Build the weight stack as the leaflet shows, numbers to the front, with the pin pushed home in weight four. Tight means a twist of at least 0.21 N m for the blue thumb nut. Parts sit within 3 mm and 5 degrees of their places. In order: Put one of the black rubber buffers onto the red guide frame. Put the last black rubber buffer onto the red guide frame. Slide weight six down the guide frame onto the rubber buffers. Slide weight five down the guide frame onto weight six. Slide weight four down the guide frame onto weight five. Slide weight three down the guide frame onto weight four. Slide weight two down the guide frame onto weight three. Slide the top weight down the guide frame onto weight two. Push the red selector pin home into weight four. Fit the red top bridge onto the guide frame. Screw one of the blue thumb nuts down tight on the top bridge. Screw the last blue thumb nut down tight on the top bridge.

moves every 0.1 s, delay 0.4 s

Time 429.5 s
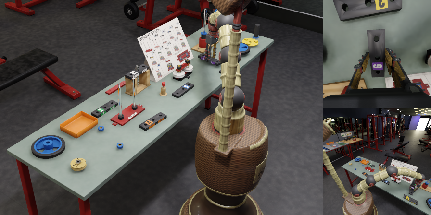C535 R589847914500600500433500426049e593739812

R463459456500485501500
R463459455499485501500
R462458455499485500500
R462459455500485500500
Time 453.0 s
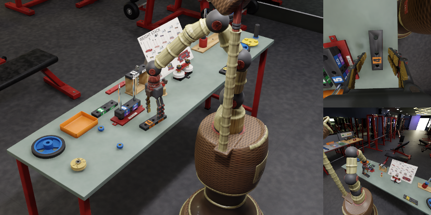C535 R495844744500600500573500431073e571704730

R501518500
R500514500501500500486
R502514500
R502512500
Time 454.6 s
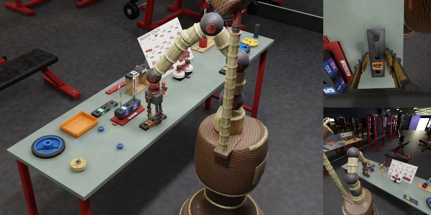C535 R495855744499600501573501431049e565709731

hold
R501488501
R500477501
R496464502
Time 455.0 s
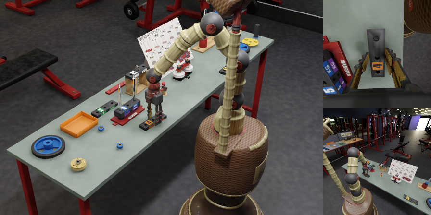C535 R495855744499600501573501431049e565709731

R493454504499499500500
R487444507499498500500
R481438510500497501500
R478435511
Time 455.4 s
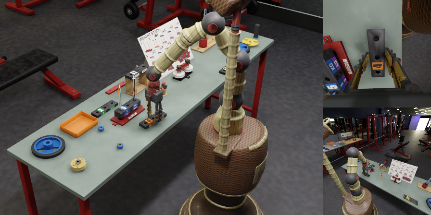C535 R494848744500600501573501431049e569707731

R478435511500498501500
R477435511500497501500
R475437513500497501500
R470440515500497501500
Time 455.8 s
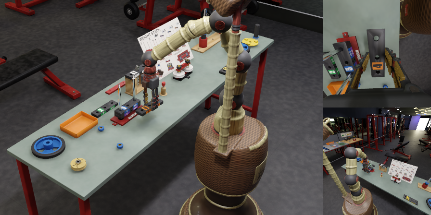C535 R488826747500600501575501434049e576703730

R465446518500497501500
R460459520500497501500
R459474521500498501500
R468491516
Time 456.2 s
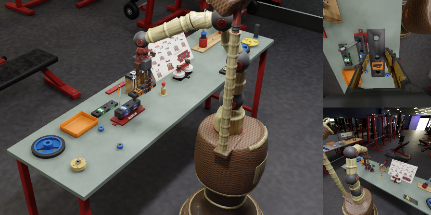C535 R477801752500600501578501437049e575702731

R481501510500499501500
R494502504
hold
hold
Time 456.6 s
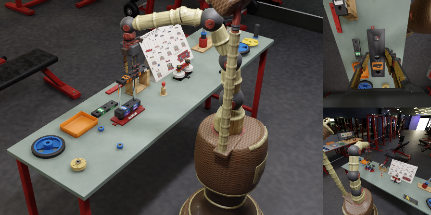C535 R461791760500600501580500440049e562705735

hold
hold
hold
hold
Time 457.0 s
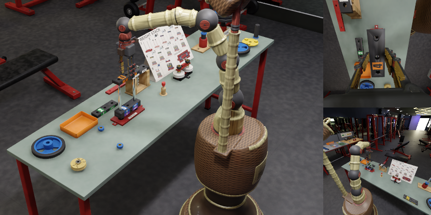C535 R459792761499600501580501440049e560706735

hold
R502496500
hold
R502496501
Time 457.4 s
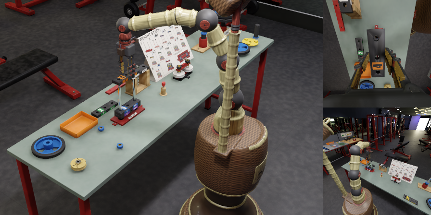C535 R459793761500600501580501440049e560706735

hold
hold
hold
hold
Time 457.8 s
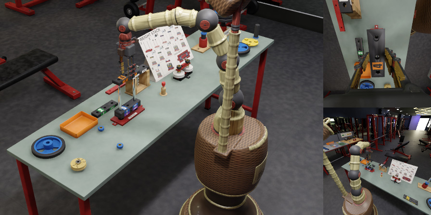C535 R459793761500600501580501440049e560706735

hold
R502502500
R502509499
R502514499
R502514500
R502514500
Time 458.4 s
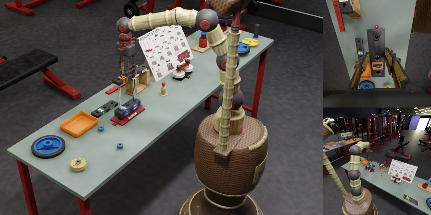C535 R459794761499600501580501440049e560706735

R502515500
R502523500
R502533500
R502540500
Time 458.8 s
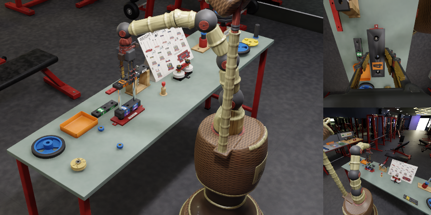C535 R459802761500600501580501440049e558707736

R502541500500500500500
R502541500
R502537500
R502527500
